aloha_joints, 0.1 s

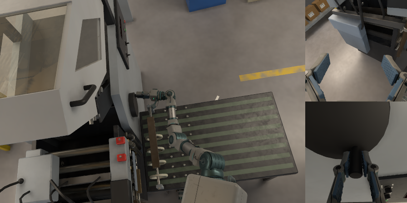R joints 43 25 84 59 -128 78 10, 510 -728 260, 100 -6 -7, 5 -20 98, 22. L joints -10 52 31 144 -106 60 -20, 419 281 433, 76 -49 -42, -63 -71 -32, 96. Torso joints 283. Base. Camera 138 11 1919, 15 -38 -91, -99 -7 -13
[-0.178, 0.903, 0.544, 2.515, -1.855, 1.044, -0.354, 1.00, 0.756, 0.430, 1.461, 1.027, -2.237, 1.367, 0.172, 0.23, 0.283, 0.000, 0.000, 0.000]

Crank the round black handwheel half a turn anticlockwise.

[-0.186, 0.897, 0.553, 2.513, -1.848, 1.043, -0.365, 1.00, 0.731, 0.396, 1.436, 1.091, -2.138, 1.369, -0.049, 0.17, 0.284, 0.000, 0.000, 0.000]
